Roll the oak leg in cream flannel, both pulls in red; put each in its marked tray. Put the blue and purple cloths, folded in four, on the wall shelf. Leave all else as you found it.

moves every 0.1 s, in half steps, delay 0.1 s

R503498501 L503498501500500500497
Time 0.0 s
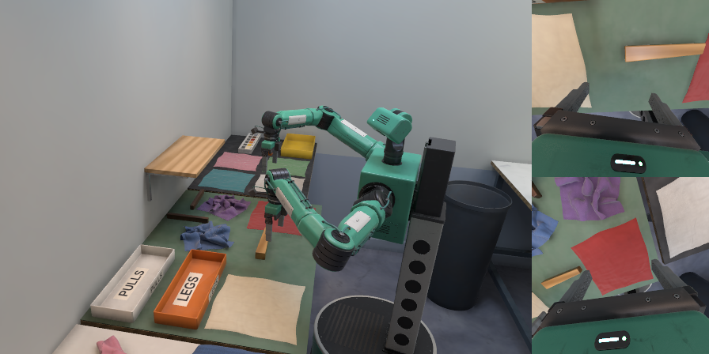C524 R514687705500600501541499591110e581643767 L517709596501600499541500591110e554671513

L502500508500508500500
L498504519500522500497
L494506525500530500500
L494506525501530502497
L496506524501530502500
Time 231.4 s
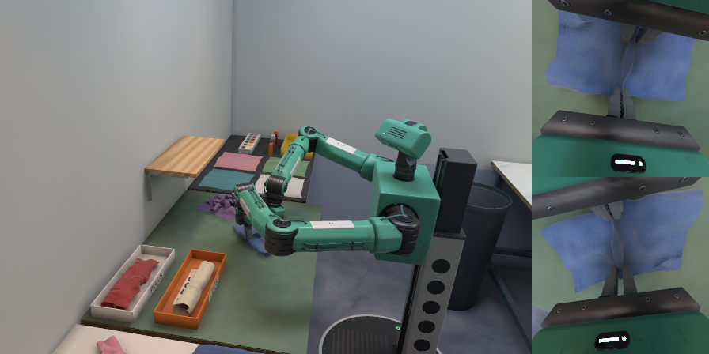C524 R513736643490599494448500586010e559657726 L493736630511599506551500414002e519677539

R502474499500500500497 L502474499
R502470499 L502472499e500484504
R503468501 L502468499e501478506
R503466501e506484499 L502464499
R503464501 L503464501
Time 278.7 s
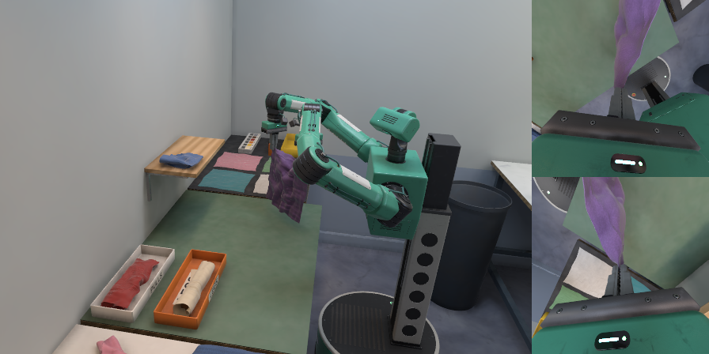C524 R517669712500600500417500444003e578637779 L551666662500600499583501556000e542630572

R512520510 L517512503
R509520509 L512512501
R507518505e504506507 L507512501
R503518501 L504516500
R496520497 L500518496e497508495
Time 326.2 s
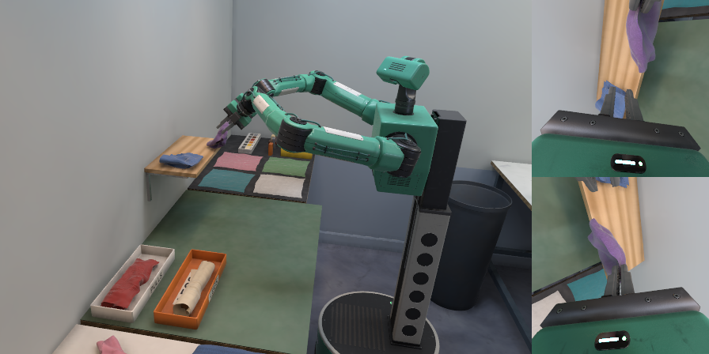C524 R465639716430571507430429514004e571602778 L459639684432570521569571486018e528609585

hold
hold
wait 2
L507502505507500492510
L510504511515502486519
L510506511516502483500
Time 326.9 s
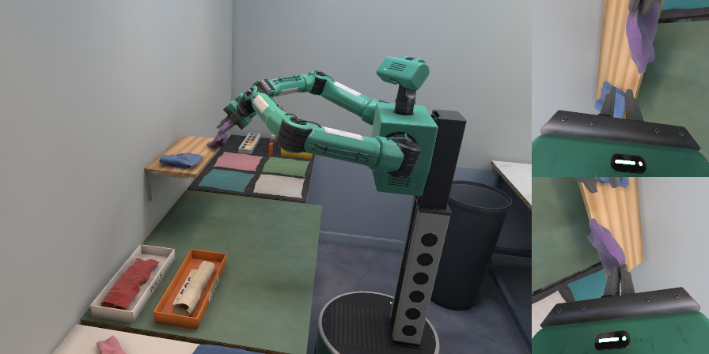C524 R465639716430571507430429514005e571602778 L460639685435572523572569489033e527610585

L510508511516502483510
L511506513517502485500
L511506513517502485509
L510504511516502483500
L510504511516502483509
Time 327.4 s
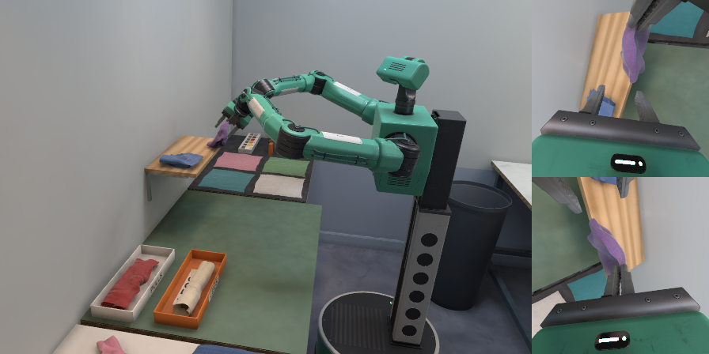C524 R465640716430571507430430514005e571602778 L462642688447576536581558498056e527615584

L512506512516502483500
L511504513517502485510e496516504
L511504513517502485500
L511504513515502486500
L508502507509500491500
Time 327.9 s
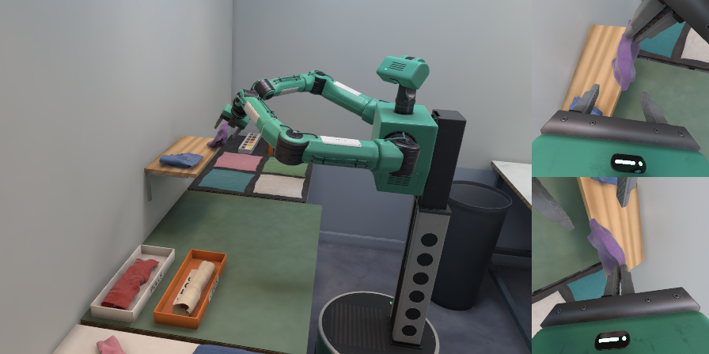C524 R465639716430571507430430514005e571601778 L464643692460577549590544504075e526620583

hold
hold
hold
hold
hold
L496512506
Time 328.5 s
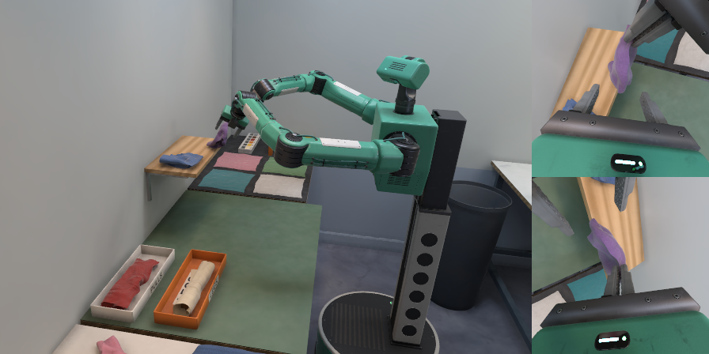C524 R465639716430571507430429514005e571601778 L464644693462577551591542505075e526621583

L492524515500500500497
L489528519
L488526517
L488528517
L490524516
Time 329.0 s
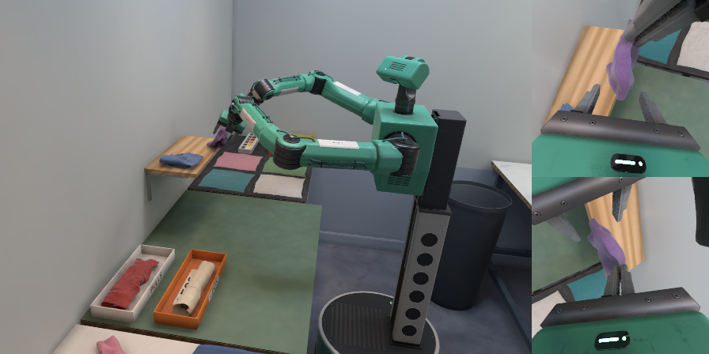C524 R465640716430571507430430514005e571601778 L461652697462577551591541505072e525625588

L495512509
hold
L504498498500500500497
L504498498500500500495
L502498499500500500495
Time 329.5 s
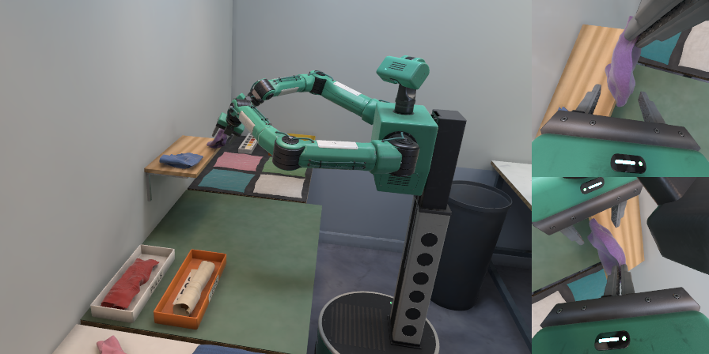C524 R465639716430571507430429514005e571601778 L460653699462577551591541505067e525626589

L502498499500500500495
L504498498500500500495
L504498498500500500495
L502498499500500500495
L503498501500500500495
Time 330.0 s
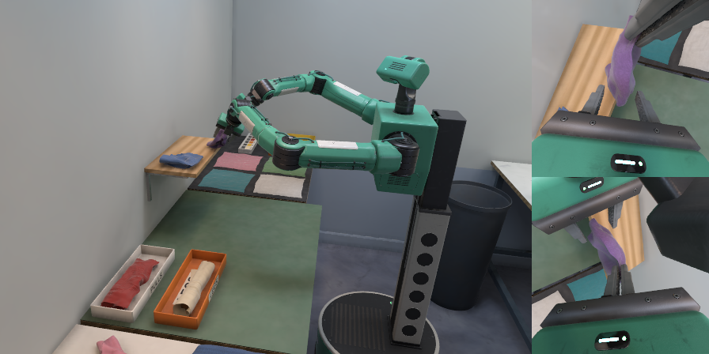C524 R465639716430571507430429514005e571601778 L460653699462577551591541505054e525626589

L503498501500500500495
L504498498500500500495
L504498498500500500495
L502498499500500500495
L502498499501500502495
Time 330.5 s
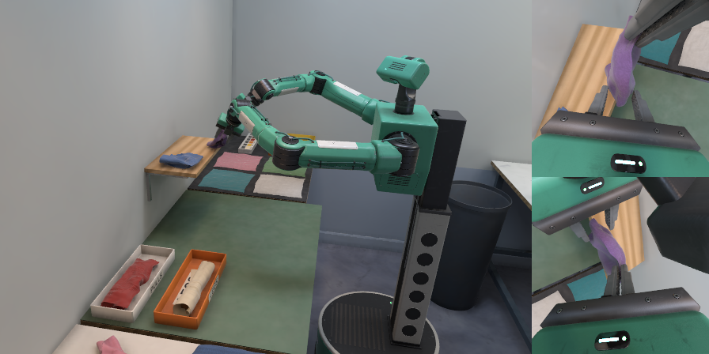C524 R465639716430571507430430514005e571601778 L460654699462577551591541505039e525626590

L504498498501500502495
L504498498500500500495
L502498499500500500495
L503496501500500500495
L504498500500500500495
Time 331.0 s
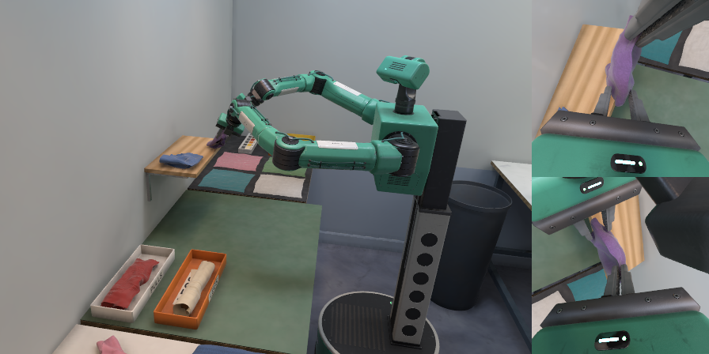C524 R465640716430571507430430514005e571601778 L460653699462577551591541505027e525626589

L504498498500500500495
L502498499500500500495
L502498499500500500495
L502498499500500500495
L504498498500500500495
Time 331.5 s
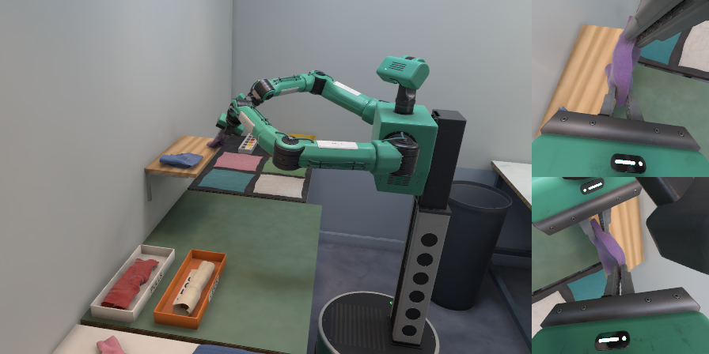C524 R465640716430571507430430514005e571601778 L460654699462577551591541505017e525626589

L504496498500500500495
L502496499500500500496
L502498499500500500497
L503498501500500500497
L504498498
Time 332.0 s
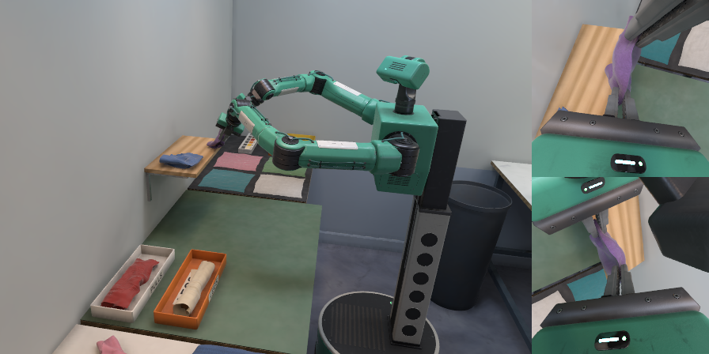C524 R465640716430571507430430514005e571601778 L460654699462577551591541505005e525626590

L504498498501500502497
hold
L502498499500500500500
hold
hold
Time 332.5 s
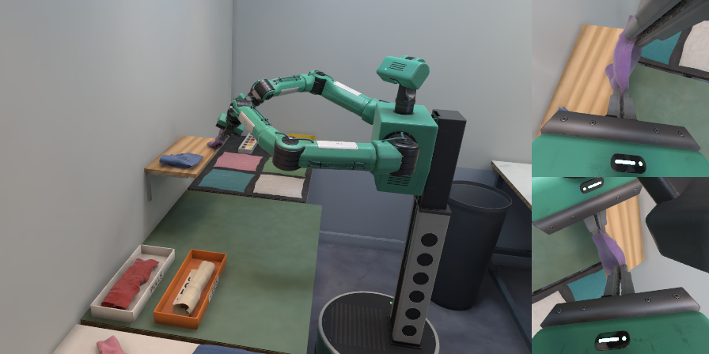C524 R465640716430571507430430514005e571601778 L460654699462577551591541505004e525626589

L504498500500500500505
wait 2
L502498499
hold
R502496499 L502494499499500503500
R502490499499498503500 L500478496495498507500e500478509
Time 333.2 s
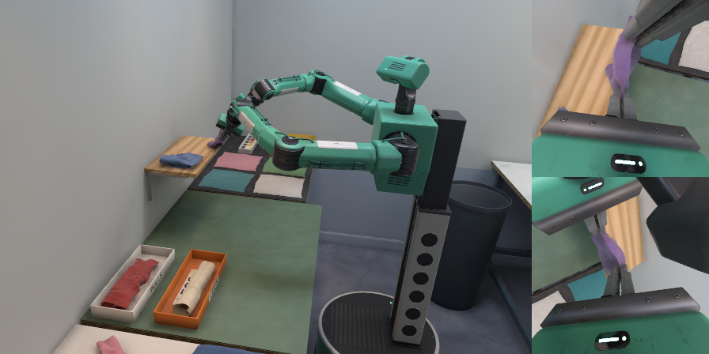C524 R465639716430571507430430514005e571601778 L460653699462577551591542505004e525626589

R501484497496496504500 L497462495489498514500
R498482501494494505500 L497454495486498518500
R494482501496494504500 L496456496486498518500
R491486500496494504500e500500500 L490462494486496516500
R488486499496494504500 L488462493486496518500
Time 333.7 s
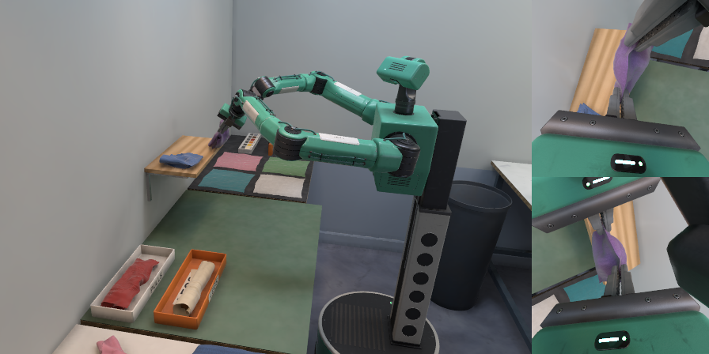C524 R463635716426568500433427513005e572602780 L457642697448576540582557501004e525616592

R487486502496494504500 L488464495485498519500
R486488503494494505500 L488466495485498519500
R484488503494494505500 L487470495486498518500
R483490502496494504500 L486474494486498518500
R481492503496494504500 L484478495486496518500
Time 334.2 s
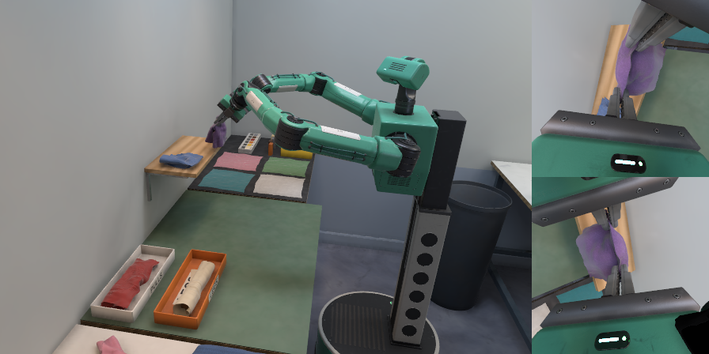C524 R458633717424565492435425513005e572604780 L453634696435570528572570493004e527609596

R479492503496494504500 L484480495486496518500
R479492503496494504500 L484486495486498518500
R479496502496494506500 L482488495488498517500
R475496503500496513500 L479490497494498519500e502494513
R471494505503500519500 L475492499502500521500
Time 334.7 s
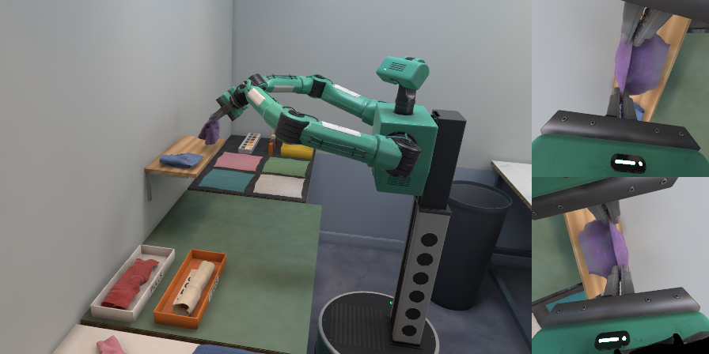C524 R452632718421559486439422512005e571607780 L447631696424562520561578488004e527606599

R466494508503502521500 L469494500504500522500
R461496508504500522500 L461496502504500522500
R455498509504500522500 L455496504504500522500
R452498510504502522500e480518478 L452496506504500522500
R450498511504502522500 L448498508506500522500
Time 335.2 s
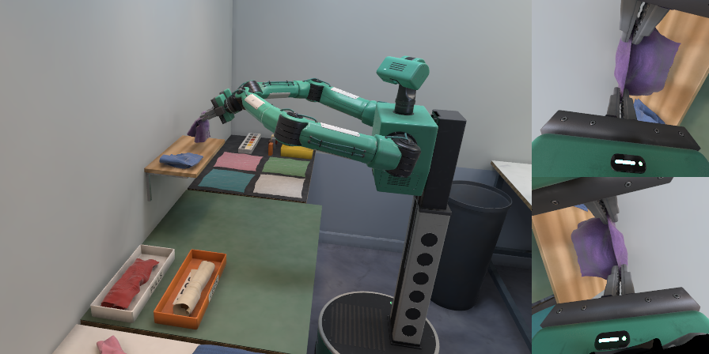C524 R438631720410541488458410509005e567612778 L434631698412542523541591491004e526610602

R447496510506502522500 L446498509506500522500
R444498510506502522500 L444500508504500522500
R447500510504502522500 L448504508503500521500
R470500506 L468502503503500514500e501514529
Le499506516
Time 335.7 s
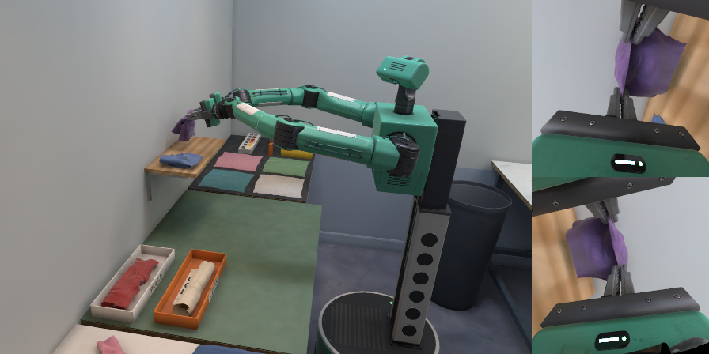C524 R426632722404527489472404506004e562619771 L421632700407527524527596494004e526615610

R506494499501500502500
R506496499
hold
L499500498
hold
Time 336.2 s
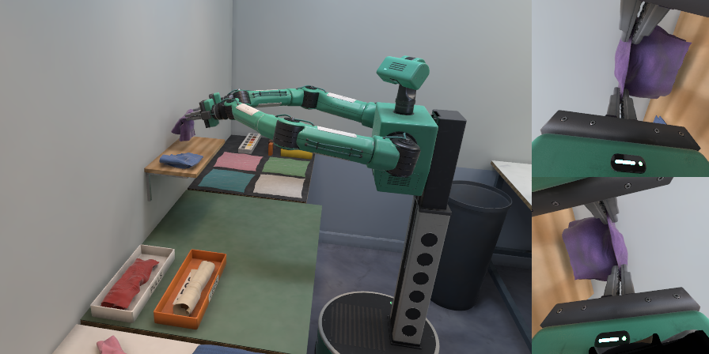C524 R426631722404526489473404505004e562619771 L421631700407527524526596494004e526616610

hold
hold
hold
hold
hold
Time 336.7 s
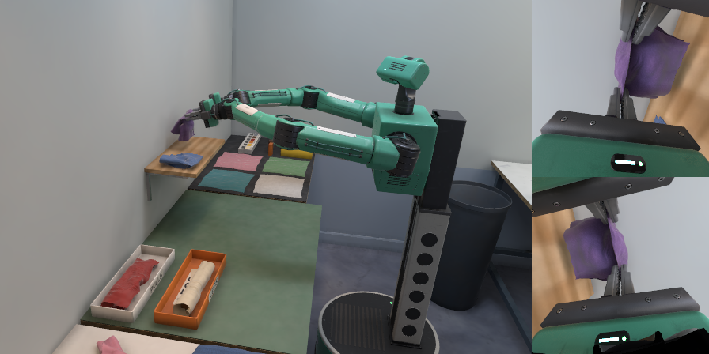C524 R426631722404527489473404505004e562619771 L421631700407527524526596494004e526615610

hold
hold
hold
hold
hold
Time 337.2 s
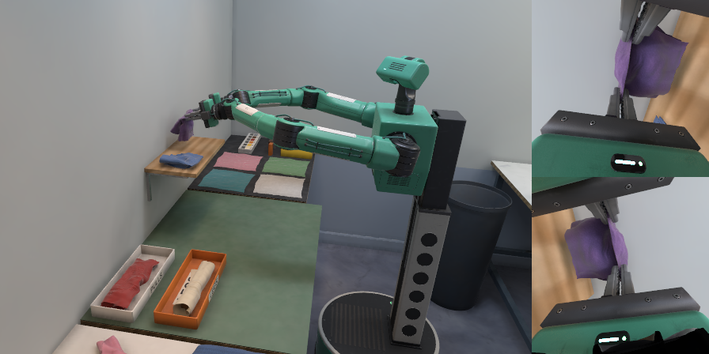C524 R426631722404527489473404505004e562619771 L421631700407527524526596494004e526615610

hold
hold
hold
hold
hold
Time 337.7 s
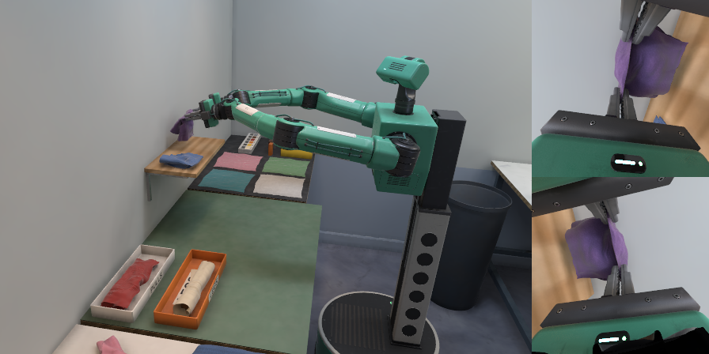C524 R426631722404527489473404505004e562619771 L421631700407527524526596494004e526615610

hold
hold
hold
R487504504502502504500 L487504502502500504500
R470510508502502508500 L471510505502500508500
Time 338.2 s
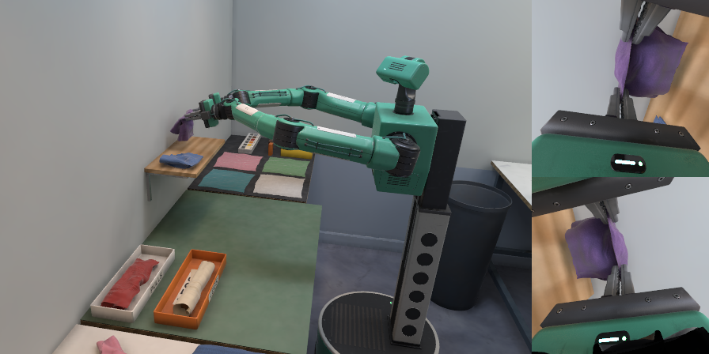C524 R425632723404526490474404505004e562619770 L420631701407526524525597495004e526616611

R467514510501502511500 L468514507503500510500
R473512509503500510500 L473514504503498510500
R483512506503500510500 L483514502503498510500
R490512503503502510500 L491512500503500510500
R496516502 L497516499
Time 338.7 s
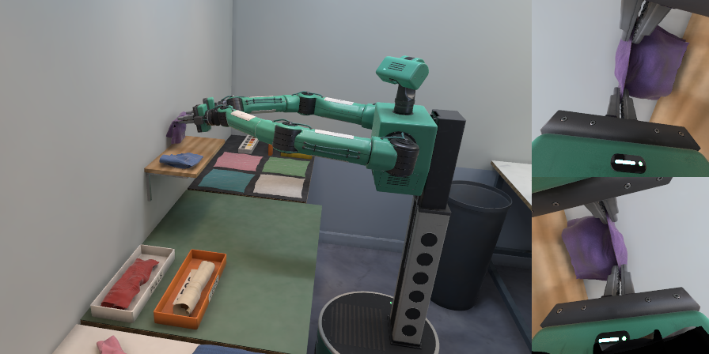C524 R417637725402517490483402503004e558627765 L413636703405517524517599497004e526623618

R498518501 L499518498
R501518502 L501518497
R503516501 L504518498
R509514500 L509514496
R516510497 L517510494
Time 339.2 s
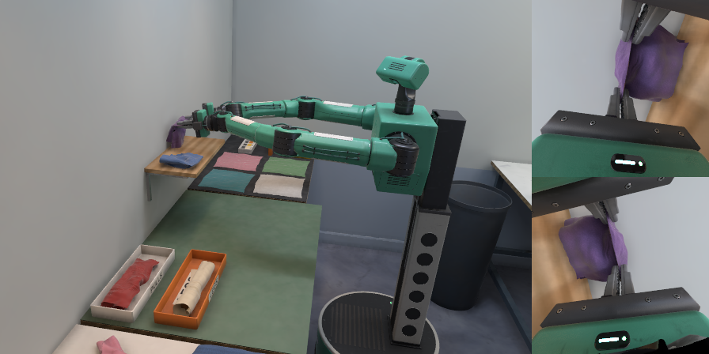C524 R417642725402517490483402503004e558632765 L413642702405517524517599497004e526626618

R522508496 L523508493
R527506496 L527508491
R529506495 L527506491e497498486
R527504496 L526504494
R527502496499500498500 L527502491499500498500
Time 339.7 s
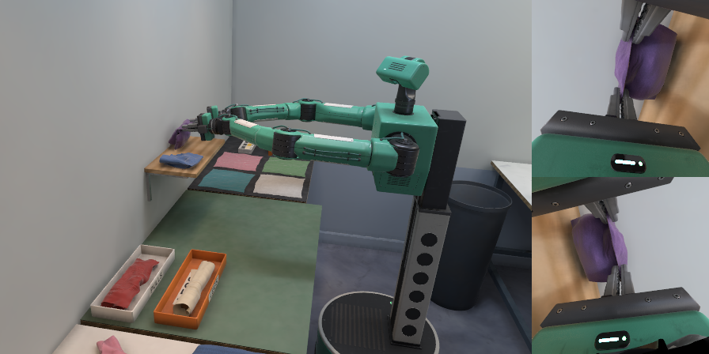C524 R423644723402517490483402503004e561635771 L419644701404517524517599497004e525625612

R527502496e509498513 L528504493
R529504495 L528504493
R529504495 L529504490499500498500
R530504494499500498500 L531504491
R532504493 L531504491
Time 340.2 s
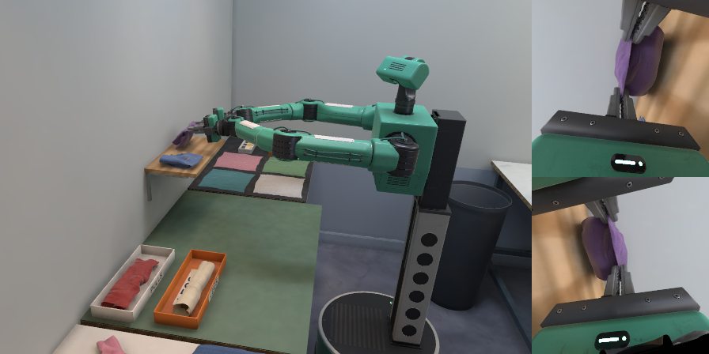C524 R430646722402518490481402504004e564636776 L426646700405519524518598496004e524625605

R533504495501502497500 L532506493499500498500
R531506496501502497500 L530506494501500497500
R527508496 L527508491501500497500
R522512496498500496500 L523512493
R518514496 L518514496499500498500
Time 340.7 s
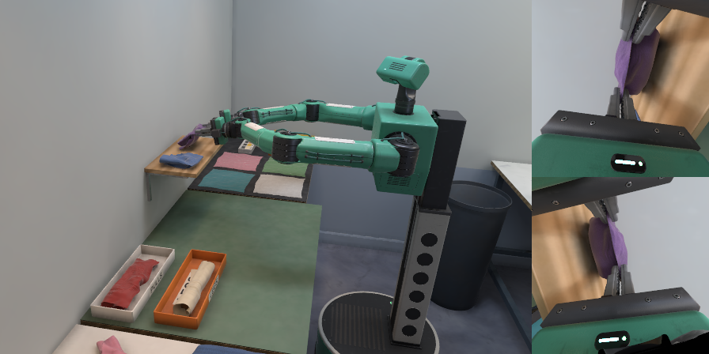C524 R438649720403521489479402505004e568638780 L433649698405521525520598496004e524626601

R516516497501502497500 L515516495498500496500
R517516498501502497500 L515516495500500496500
R516516497500500496500 L515516495e500502500
R514516497 L515514495499500498500e499502503
R513514498499500498500 L513512496498500496500
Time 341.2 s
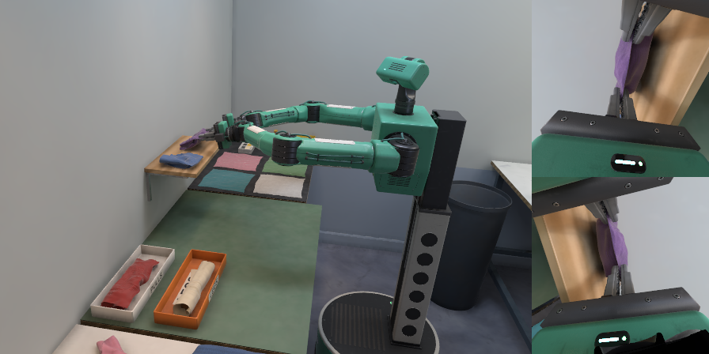C524 R441654720403523490476403505004e569640782 L437654698406524524523597495004e524627599

R513514498498502496500 L513514496
R513514498500502496500 L513516496499500498500
R512514496 L512514496501500497500
R510514497501500497500 L510514497500500496500
R509516500e499502498 L510516497
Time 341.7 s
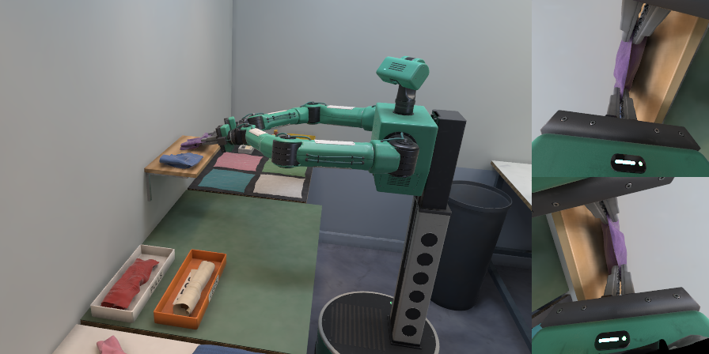C524 R444658719404526490473404505004e570642783 L439658697407527524526596495004e524628598

R508516498499500498500 L507516496499500498500
R508516498499500498500 L507516496
R506514499 L507514496499500498500
R504506498499502498500
R502500499 L503500496
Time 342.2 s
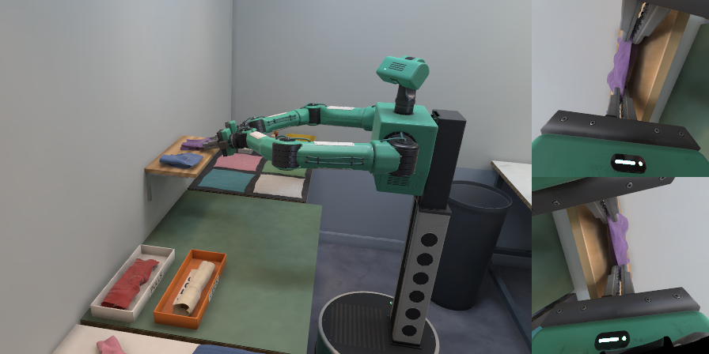C524 R445663719404528490472404506004e570643783 L440662697407529524528596494004e524630598

hold
hold
R502494499502500499510 L501494497500500500510
R500490500502500499512 L499490498500500500512
R500486500 L500486500
R501488497500500500510 L500486500502500499510
